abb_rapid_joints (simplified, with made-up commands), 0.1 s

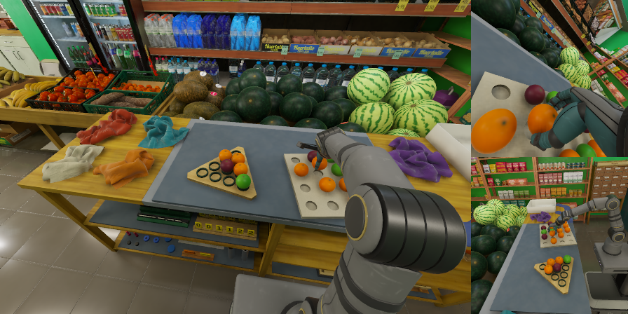R joints 1 13 -4 102 -31 31 48, 552 -80 86, 5 -3 -100, 86 -51 6, 48, tips 13 8 104, 18 69 105, 3 68 105. Torso joints 381. Base. Camera 22 170 577, 72 10 -69, 14 -99 0
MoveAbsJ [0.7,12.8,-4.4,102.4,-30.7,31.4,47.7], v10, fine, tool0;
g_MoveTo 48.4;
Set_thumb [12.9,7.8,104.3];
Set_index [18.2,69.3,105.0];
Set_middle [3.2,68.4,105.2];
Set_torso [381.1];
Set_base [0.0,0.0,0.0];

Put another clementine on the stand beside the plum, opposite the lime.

MoveAbsJ [-1.3,7.9,0.3,100.0,-25.7,37.3,39.8], v300, fine, tool0;
g_MoveTo 33.6;
Set_thumb [13.5,18.4,103.4];
Set_index [17.9,61.8,104.4];
Set_middle [3.3,64.8,104.6];
Set_base [-0.1,-0.1,0.0];
